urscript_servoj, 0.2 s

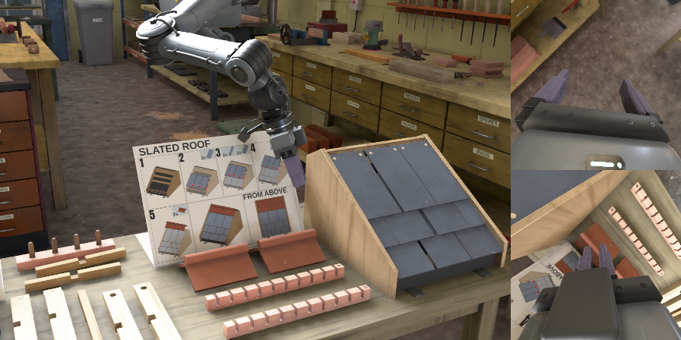R joints -62 19 75 98 -71 -15 54, -9 -680 210, 31 -17 -94, -51 -86 -1, 16. L joints -3 74 -38 102 -15 -2 -147, 428 382 140, 55 -38 -74, -75 -61 -25, 94. Torso joints 544. Base. Camera -598 -1732 671, 39 85 -35, 91 -41 1
servoj([-1.0893, 0.3243, 1.3171, 1.7137, -1.2400, -0.2549, 0.9470]) # right
rq_move(211) # right
servoj([-0.0595, 1.2888, -0.6674, 1.7720, -0.2537, -0.0292, -2.5579]) # left
rq_move(0) # left
set_torso([0.544])
set_base([0.000, 0.000, 0.0000])

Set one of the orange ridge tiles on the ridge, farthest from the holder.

servoj([-1.0372, 0.2658, 1.3144, 1.7153, -1.2176, -0.3124, 0.7173]) # right
servoj([-0.0598, 1.2896, -0.6673, 1.7736, -0.2537, -0.0296, -2.5568]) # left
